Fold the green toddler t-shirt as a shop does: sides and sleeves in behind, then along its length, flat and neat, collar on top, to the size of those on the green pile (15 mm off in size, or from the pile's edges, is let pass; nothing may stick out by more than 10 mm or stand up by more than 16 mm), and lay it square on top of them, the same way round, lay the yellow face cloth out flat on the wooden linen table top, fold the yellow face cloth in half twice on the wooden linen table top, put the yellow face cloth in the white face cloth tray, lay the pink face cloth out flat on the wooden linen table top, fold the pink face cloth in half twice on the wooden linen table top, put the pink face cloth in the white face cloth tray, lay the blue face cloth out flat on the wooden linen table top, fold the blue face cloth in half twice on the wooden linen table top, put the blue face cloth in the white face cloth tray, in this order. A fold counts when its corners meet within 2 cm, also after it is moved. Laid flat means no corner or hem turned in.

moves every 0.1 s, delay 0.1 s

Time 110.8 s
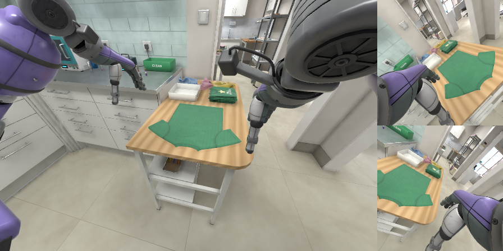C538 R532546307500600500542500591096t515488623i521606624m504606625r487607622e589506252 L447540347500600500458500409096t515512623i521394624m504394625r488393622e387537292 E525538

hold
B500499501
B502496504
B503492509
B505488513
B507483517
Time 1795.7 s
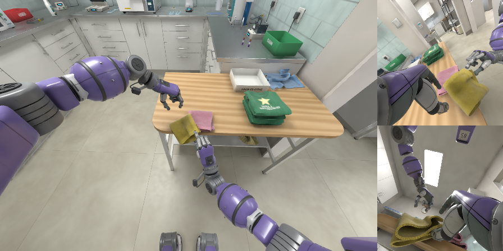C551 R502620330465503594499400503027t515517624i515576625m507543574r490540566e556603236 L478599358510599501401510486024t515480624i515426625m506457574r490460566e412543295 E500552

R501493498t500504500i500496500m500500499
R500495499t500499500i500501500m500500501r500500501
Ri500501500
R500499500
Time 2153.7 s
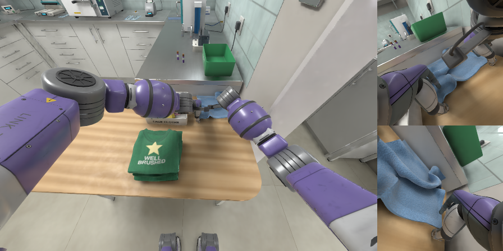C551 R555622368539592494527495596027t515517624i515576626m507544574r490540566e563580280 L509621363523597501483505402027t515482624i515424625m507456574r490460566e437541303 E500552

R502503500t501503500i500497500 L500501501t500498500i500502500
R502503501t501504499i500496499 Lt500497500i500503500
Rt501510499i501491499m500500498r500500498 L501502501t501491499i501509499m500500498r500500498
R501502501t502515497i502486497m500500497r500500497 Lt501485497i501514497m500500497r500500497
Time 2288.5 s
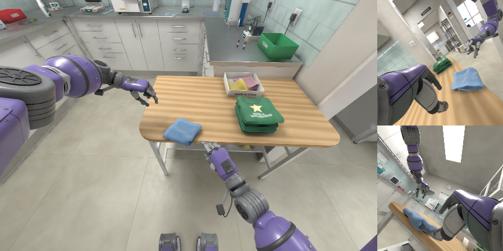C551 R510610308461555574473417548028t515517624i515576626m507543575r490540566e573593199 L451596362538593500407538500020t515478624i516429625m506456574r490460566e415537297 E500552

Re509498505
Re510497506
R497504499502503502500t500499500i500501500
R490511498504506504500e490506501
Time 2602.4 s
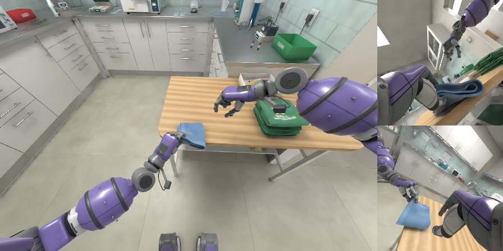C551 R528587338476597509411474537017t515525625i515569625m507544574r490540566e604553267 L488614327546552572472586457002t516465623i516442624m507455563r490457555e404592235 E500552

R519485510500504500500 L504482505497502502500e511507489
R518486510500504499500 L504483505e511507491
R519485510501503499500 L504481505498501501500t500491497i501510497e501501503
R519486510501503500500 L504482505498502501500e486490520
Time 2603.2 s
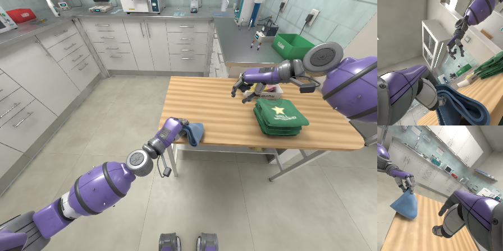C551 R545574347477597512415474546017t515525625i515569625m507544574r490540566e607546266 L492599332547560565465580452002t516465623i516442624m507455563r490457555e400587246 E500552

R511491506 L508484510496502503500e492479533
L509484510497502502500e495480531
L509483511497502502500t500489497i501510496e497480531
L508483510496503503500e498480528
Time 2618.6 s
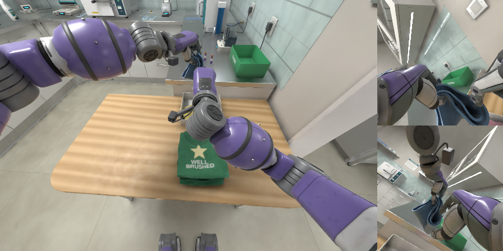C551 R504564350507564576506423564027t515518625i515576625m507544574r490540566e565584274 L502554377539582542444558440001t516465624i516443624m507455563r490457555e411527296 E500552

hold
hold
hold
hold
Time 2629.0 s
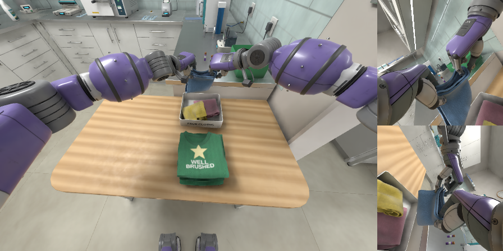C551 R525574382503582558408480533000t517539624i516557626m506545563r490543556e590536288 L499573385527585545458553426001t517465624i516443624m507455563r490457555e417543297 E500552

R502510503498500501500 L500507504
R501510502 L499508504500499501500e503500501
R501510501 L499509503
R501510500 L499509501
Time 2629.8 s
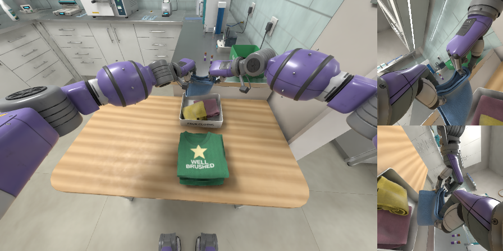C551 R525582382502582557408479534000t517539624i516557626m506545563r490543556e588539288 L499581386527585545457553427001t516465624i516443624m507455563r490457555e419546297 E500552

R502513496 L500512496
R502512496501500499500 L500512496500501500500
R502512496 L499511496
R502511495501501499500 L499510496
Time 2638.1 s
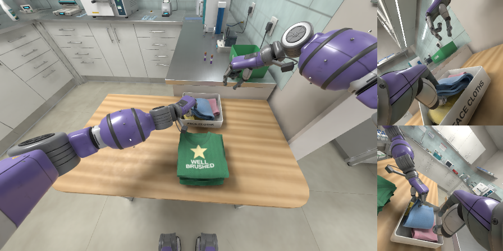C551 R538573364482598510408480534013t515526625i516567625m507543574r490540566e593536285 L500608359528587541452550428001t516465624i516443624m507455563r490457555e411568283 E500552

hold
hold
R500500500
hold
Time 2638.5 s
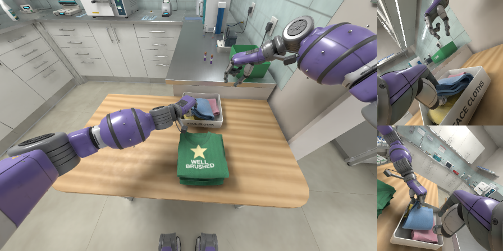C551 R538572365481598507408480534013t515526625i516567625m507543574r490540566e591535287 L500608359528587541452550428001t516465624i516443624m507455563r490457555e411568283 E500552

L500501500498501502500
L500501500495501504500
L500501501494502504500
L500502501495502504500
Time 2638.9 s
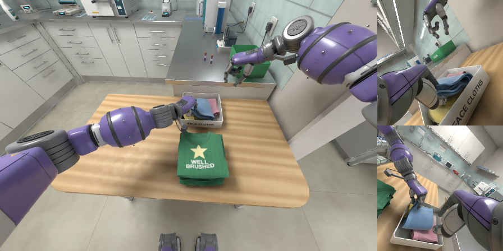C551 R538572365481598507408480534013t515526625i516567625m507543574r490540566e591535287 L500608359526589538450546427001t516465624i516443624m507455563r490457555e411566285 E500552

hold
L500501499498500501500
L500500499
hold
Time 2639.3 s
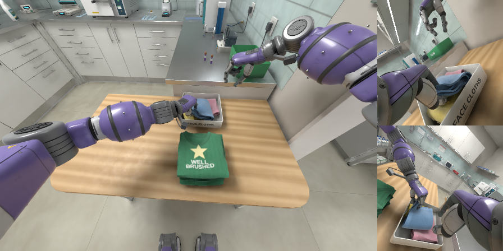C551 R538572365481598507408480534013t515526625i516567625m507543574r490540566e591535287 L500609359523591533447541425001t516465624i516443624m507455563r490457555e412562287 E500552

hold
L501500501
L502499502t500488496
L503498503t500491497i501507498m500500502r500501502
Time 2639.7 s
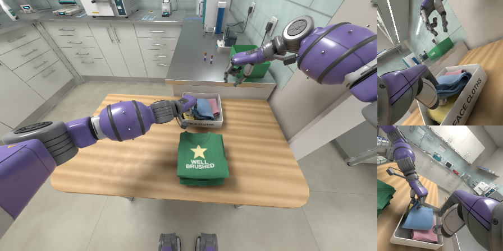C551 R538572365481598507408480534013t515526625i516567625m507543574r490540566e591535287 L500608359523591533447541425001t516465624i516443624m507455563r490457555e412562287 E500552

L502498503t499499499i500499500m500501504r500501505
L502499502t499506500i499492501m500503508r500502509
L502499502t499504500i499493501m499501509r500502508
L502498502t499509500i499489501r500501505
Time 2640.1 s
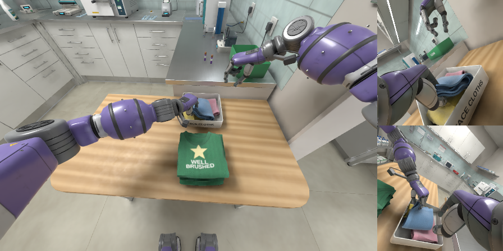C551 R538572365481598507408480534013t515526625i516567625m507543574r490540566e591535287 L501608360523591533447541425008t516470624i516437625m507458571r490459564e413562288 E500552

L502498503t499505501i499495501r500500502
L502498503t500508500i500493500m500500502
L502498503t500502500i500498500m500500501
L502498503t500506500i500493500
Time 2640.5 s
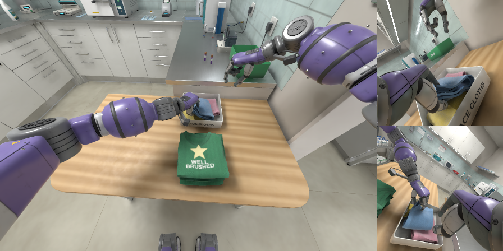C551 R538572365481598507408480534013t515526625i516567625m507543574r490540566e591535287 L502607361523591533447541425019t515477624i515430625m506457574r490459566e414561289 E500552

L502498502t500505500e502495503
hold
hold
Lt500501500
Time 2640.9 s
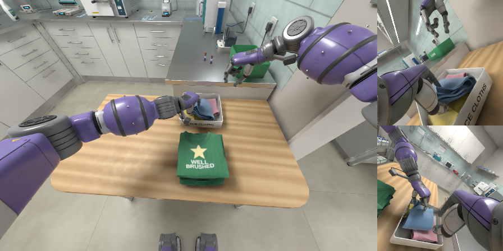C551 R538572365481598507408480534013t515526625i516567625m507543574r490540566e591535287 L502606362523591533447541425027t515482624i515424626m506457574r490459566e415560290 E500552

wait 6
L498499499
L496499498
L495499497
L495499497499501501500
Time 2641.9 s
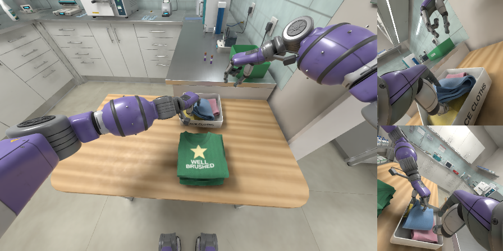C551 R538572365481598507408480534013t515526625i516567625m507543574r490540566e591535287 L502606362523591533447541425027t515483624i515424626m506457574r490459566e414560289 E500552

L495498497
L495498497
L495499497
L495499497499500500500
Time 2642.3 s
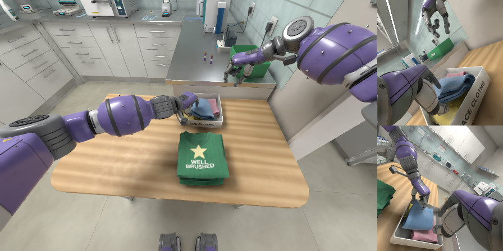C551 R538572365481598507408480534013t515526625i516567625m507543574r490540566e591536287 L500606360523592532446540425027t515483624i515424626m506457574r490459566e411559289 E500552

L495498497
L495498497499501501500
L495498497
L495499497
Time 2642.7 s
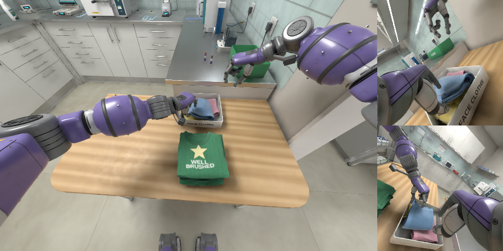C551 R538572365481598507408480534013t515526625i516567625m507543574r490540566e591536287 L498605359523592531446539425027t515483624i515424626m506457574r490459566e410557288 E500552

L495499497
L495497497499500500500
L494493496
L493488496
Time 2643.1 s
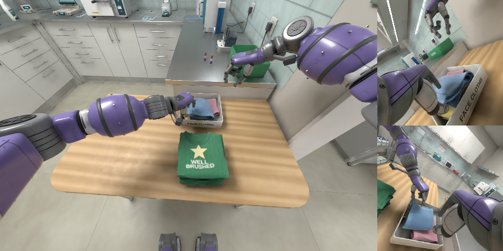C551 R538572365481598507408480534013t515526625i516567625m507543574r490540566e591536287 L495604358522593530445538425027t515483624i515424626m506457574r490459566e407556287 E500552

L492485495
L492484495
L491485495
L492483496500501500500
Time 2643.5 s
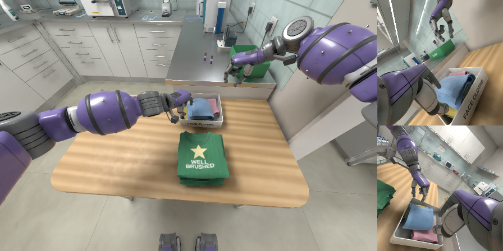C551 R538572365481598507408480534013t515526625i516567625m507543574r490540566e591536287 L493599356522593530446538425027t515483624i515424626m506457574r490459566e403553286 E500552

L490480497499504501500
L488477497498507502500e487469501
L487475497498508502500e486464500
L487475497498509502500
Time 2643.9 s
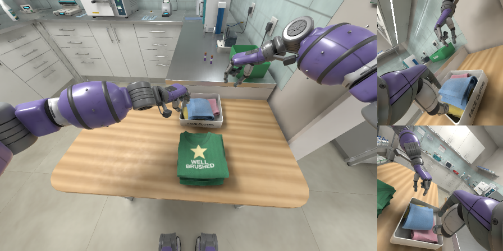C551 R538572365481598507408480534013t515526625i516567625m507543574r490540566e591536287 L489591354523593528441536427027t515483624i515424626m506457574r490459566e399545286 E500552

L487474497498509502500
L486474498498509502500
L487475498498509502500
L488477498498508501500
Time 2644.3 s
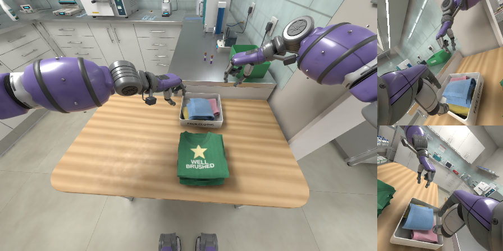C551 R538572365481598507408480534013t515526625i516567625m507543574r490540566e591535287 L483581353523594523432533435027t515483624i515424626m506457574r490459566e394532285 E500552

L493484498
L497494499499502500500
hold
L501500500
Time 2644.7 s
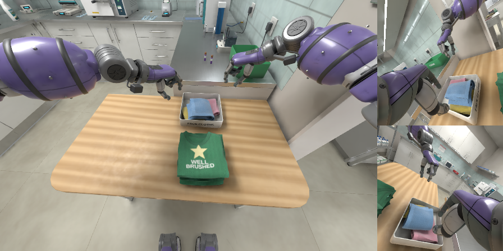C551 R538572365481598507408480534013t515526625i516567625m507543574r490540566e591535287 L480574352524595520427531439027t515483624i515424626m506457574r490459566e392525283 E500552

hold
hold
R497506493503499498500
R494513485507499496500
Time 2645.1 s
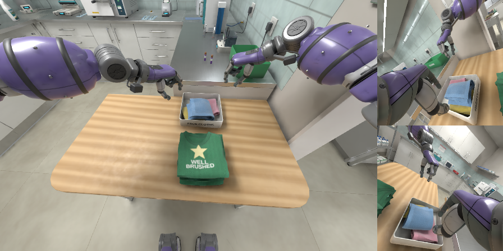C551 R538572365481598507408480534013t515526625i516567625m507543574r490540566e591535287 L480574352524595520427531439027t515483624i515424626m506457574r490459566e392525283 E500552

R492520477510498493500
R490523474511497492500t500501500
R487527475512497490500
R486531476514497490500
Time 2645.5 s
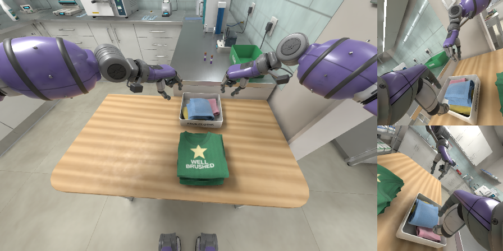C551 R535580357491597520405485529013t515527625i516567625m507543574r490540566e598538280 L480574352524595520427531439027t515483624i515424626m506457574r490459566e392525283 E500552

R486532480514496491500
R486532483514495491500e505506492
R486531487513495491500
R487529490513495492500
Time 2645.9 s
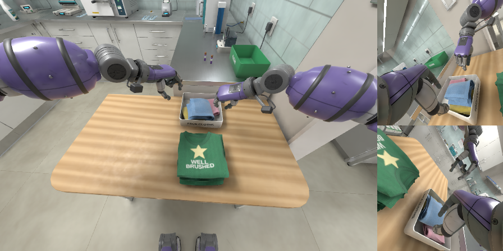C551 R529594349504591542402495520013t515527625i516567625m507543574r490540566e602541274 L480574352524595520427531439027t515483624i515424626m506457574r490459566e392525283 E500552

R488526493511495494500
R490521496509496495500
R494512498505497497500 L500500500
hold
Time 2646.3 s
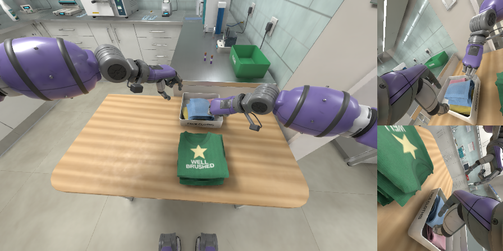C551 R525602348507585552401499515013t515527625i516567625m507543574r490540566e601545274 L480574352524595520427531439027t515483624i515424626m506457574r490459566e392526283 E500552

hold
hold
R500502502499501496500i499499500
R499504503499501492500t500501500
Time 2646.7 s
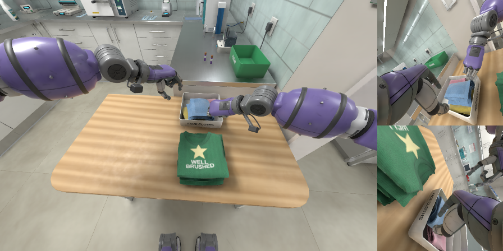C551 R525603348507585553401500514013t515527625i515567625m507543574r490540566e601546274 L480574352524595520427531439027t515483624i515424626m506457574r490459566e392526283 E500552

R498505503499500490500i500499500
R498504502498500490500
R498504502498500490500
R498504503499501491500
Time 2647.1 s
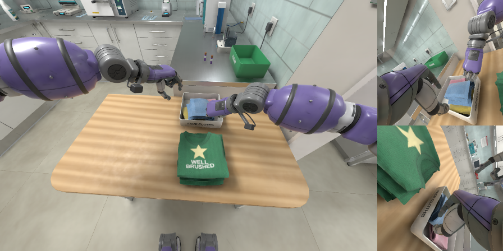C551 R525605349519584551402514514011t515528625i515566626m507543574r490540566e598546278 L480574352524595520427531439027t515483624i515424626m506457574r490459566e392526283 E500552

R499506503499501494500
R499507502
R500508502
R500508503
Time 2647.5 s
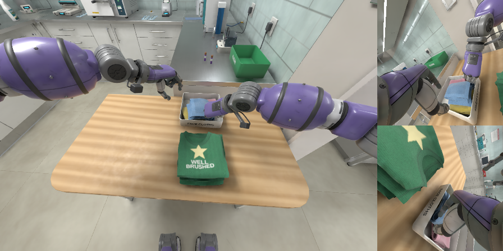C551 R525607350525583549403521515011t515528625i515566626m507543574r490540566e594546281 L480574352524595520427531439027t515483624i515424626m506457574r490459566e392526283 E500552

R500507503
R500507504
R500505505
R501503505
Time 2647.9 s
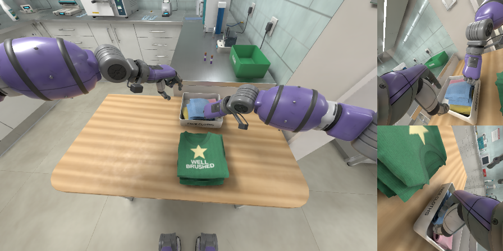C551 R525610351525583549403521515011t515528625i515566626m507543574r490540566e593548282 L480574352524595520427531439027t515483624i515424626m506457574r490459566e392526283 E500552

R500501505
R500501506
R500501507
R500502506
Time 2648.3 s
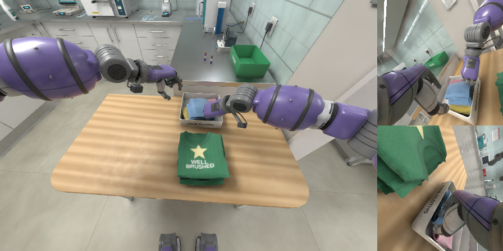C551 R525611353525583550403521515011t515528625i515566626m507543574r490540566e592548283 L480574352524595520427531439027t515483624i515424626m506457574r490459566e392526283 E500552

R501502506
R501501506
hold
hold
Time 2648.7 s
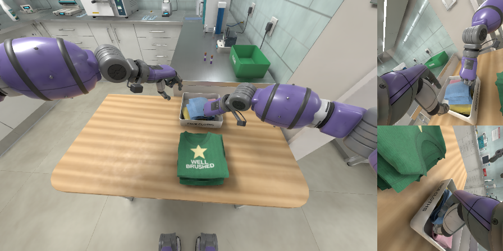C551 R525611356525583549403521515011t515528625i515566625m507543574r490540566e591549284 L480574352524595520427531439027t515483624i515424626m506457574r490459566e392526283 E500552

hold
Rt500503499i500497499
R499501500t501508498i501493498m500500498r500500498
Rt500501500i499500500m499500500r499500500
Rt500503500i500498500m500500499r500500499
R500500501t500505499i500495499m500500497r500501498
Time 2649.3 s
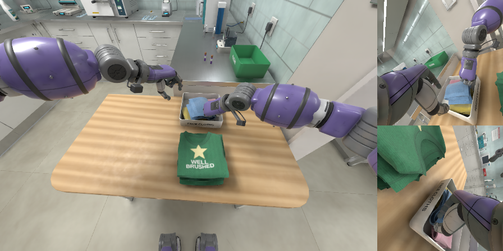C551 R525611356525583550403521515004t516533623i516561624m506543573r490540565e590549284 L480574352524595520427531439027t515483624i515424626m506457574r490459566e392526283 E500552

Rt500499500i500500501m500500501r500500501
Rt499500500i500501500r500500501
Rt500503499i500497499m500500501r500499500
Rt500499500i500499500m500500501r500500501
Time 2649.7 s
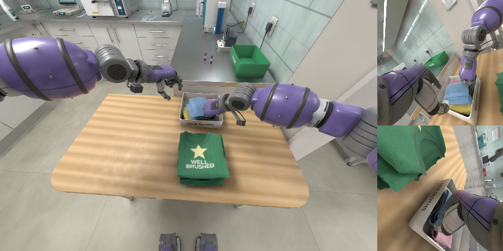C551 R525611356525583550403521515003t515533624i516561625m506543574r490540566e590549284 L480574352524595520427531439027t515483624i515424626m506457574r490459566e392526283 E500552

Rt500503499i500496499m500500499r500500499
Rt501506498i501493498m500500497r500500497
Rt501508498i502492497
Rt499496502i499505502m500500502r500500502
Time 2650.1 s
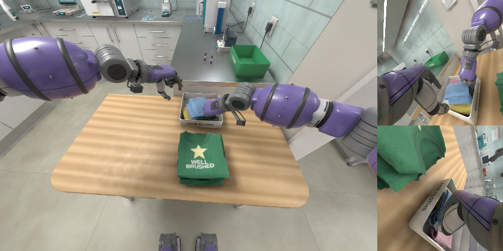C551 R525611356525583550403521515000t515537623i516556624m506543573r490540564e590549284 L480574352524595520427531439027t515483624i515424626m506457574r490459566e392526283 E500552

Rt499497501i499504501m500500502r500500502
R499501500t499495502i498506502m500500503r500500503
Rt500501500i500500501
Rt501505499i501496499m500500498r500500499
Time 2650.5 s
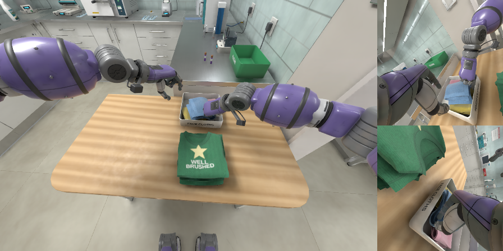C551 R525612356525583550403521515000t515536623i516558624m506543574r490540565e590549284 L480574352524595520427531439027t515483624i515424626m506457574r490459566e392526283 E500552

Rt500498501i500501501m500501500r500500501
Rt500499500i499500500
R500500501t500503499i500497499m500500499r500500499
Rt500499500i500500501m500500501r500501500e500496502
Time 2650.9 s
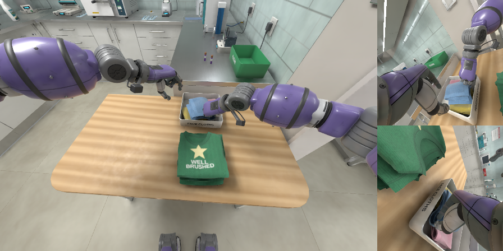C551 R525612356525583550403521515000t515536624i516558625m507544574r490540566e590549284 L480574352524595520427531439027t515483624i515424626m506457574r490459566e392526283 E500552

Ri500502501
Rr500500501
Rt500499501i500501500
Ri500498499
